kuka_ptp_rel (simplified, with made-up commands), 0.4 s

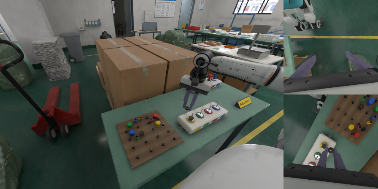R joints 74 91 -73 102 -89 91 -94, 362 -511 119, 0 0 -100, 97 26 0, 23. L joints 141 60 -124 101 -65 97 -144, 417 342 281, 0 0 -100, 0 100 0, 128. Torso joints 351. Base. Camera 141 -50 528, 66 -46 -59, -58 -82 0

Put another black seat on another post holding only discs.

R: PTP_REL {A1 2.69, A2 6.97, A3 -5.31, A4 -7.25, A5 1.10, A6 -2.50, A7 -14.12}
R: GRIP(17.9)
L: PTP_REL {A1 -0.02, A2 -0.06, A3 0.00, A4 -0.12, A5 0.03, A6 0.02, A7 -0.07}
